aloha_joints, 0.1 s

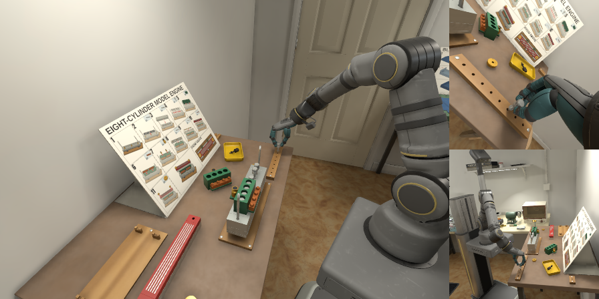R joints 21 26 -15 105 59 44 -99, 487 -174 58, 0 0 -100, 92 38 0, 8, tips 13 27 104, 21 49 106, 6 47 105. Torso joints 495. Base. Camera 151 532 521, 55 -63 -54, -76 -65 -1
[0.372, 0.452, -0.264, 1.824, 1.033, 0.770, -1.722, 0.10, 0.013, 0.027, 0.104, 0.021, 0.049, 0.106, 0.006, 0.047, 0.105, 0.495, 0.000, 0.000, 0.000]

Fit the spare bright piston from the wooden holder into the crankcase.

[0.369, 0.446, -0.267, 1.821, 1.026, 0.775, -1.712, 0.00, 0.014, 0.035, 0.102, 0.019, 0.043, 0.104, 0.005, 0.044, 0.104, 0.495, 0.000, 0.000, 0.000]
